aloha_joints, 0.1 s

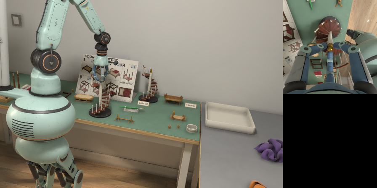R joints 34 7 135 6 34 168, 261 -183 229, -1 1 -100, -89 46 1, 19, tips 0 -17 146, 16 10 146, -14 9 146. Torso joints 302. Base. Camera -1159 -765 795, 90 20 -39, 26 -96 8
[0.602, 0.120, 2.355, 0.102, 0.596, 2.935, 0.14, 0.000, -0.017, 0.146, 0.016, 0.010, 0.146, -0.014, 0.009, 0.146, 0.302, 0.000, 0.000, 0.000]

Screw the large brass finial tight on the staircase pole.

[0.601, 0.120, 2.355, 0.099, 0.596, 2.821, 0.15, 0.000, -0.018, 0.146, 0.016, 0.009, 0.146, -0.015, 0.010, 0.146, 0.302, 0.000, 0.000, 0.000]
